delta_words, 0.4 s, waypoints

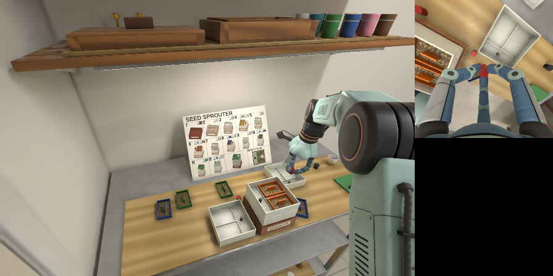R 331 511 544, -6 99 8, 95 4 31, 14, tips 0 -15 146, 13 7 146, -13 7 147. Base. Head -16 34. Camera 662, 0 56 83, 100 0 0

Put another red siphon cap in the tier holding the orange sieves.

R left 76 up 28 near 61 tipnear 1 ccw 32 close 14t500507497i489494494m510493494 B500500500
